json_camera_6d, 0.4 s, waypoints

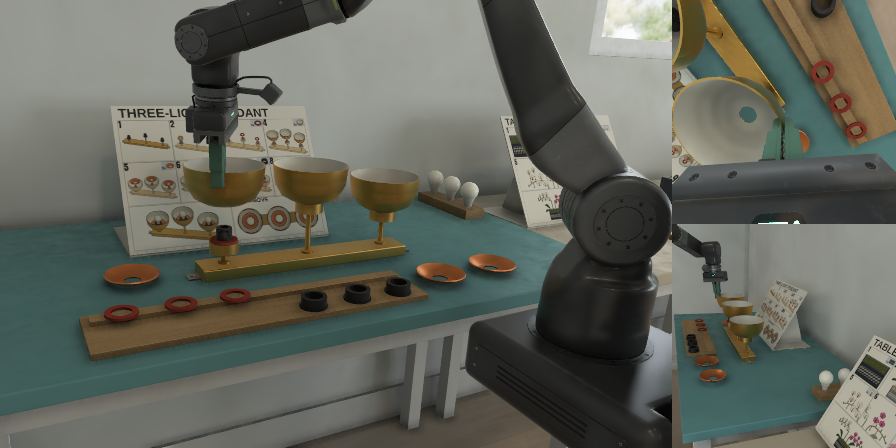R -189 -73 983, -5 92 40, -4 40 -92, 2. Base. Camera 416, 6 -96 -29
{"arm": {"position": [-0.189, -0.073, 0.983], "rotation": [0.998, 0.062, -0.012, -0.035, 0.398, -0.917], "gripper": 0.002}, "base": [0.000, 0.000, 0.000]}

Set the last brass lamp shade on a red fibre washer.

{"arm": {"position": [-0.194, -0.038, 0.992], "rotation": [0.998, 0.065, -0.011, -0.036, 0.401, -0.915], "gripper": 0.003}, "base": [0.000, 0.000, 0.000]}
